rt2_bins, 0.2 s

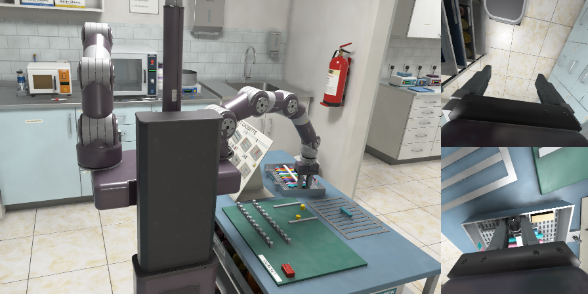R 195 -681 31, -1 0 -100, 18 98 0, 28. L 386 148 199, 0 0 -100, 0 100 0, 94. Base. Camera -1034 251 776, 86 -36 -36, -36 -93 7

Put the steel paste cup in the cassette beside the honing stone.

0 128 128 125 128 126 128 255 128 128 128 128 128 128 0 128 128 128
